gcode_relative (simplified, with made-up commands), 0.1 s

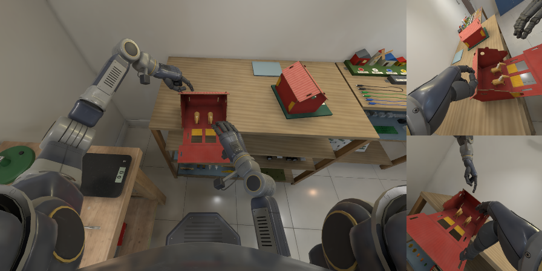R 416 -60 963, 55 23 -80, 75 28 60, 96, tips 15 -17 121, 21 110 121, 4 111 123, -13 112 119, -28 109 99. L 623 112 1022, 4 -10 -99, -34 93 -11, 0, tips 32 -78 95, 29 -110 121, 5 -40 64, -10 -38 59, -22 -37 54. Base. Head 0 58. Camera 102 2 1509, 53 0 -85, 0 -100 0

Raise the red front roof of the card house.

T1 G91 G1 X-7.6 Y1.3 Z-11.1 A0.4 B-0.9 C2.1 S96.0
T2 G91 G1 X-0.1 Y-0.3 Z0.1
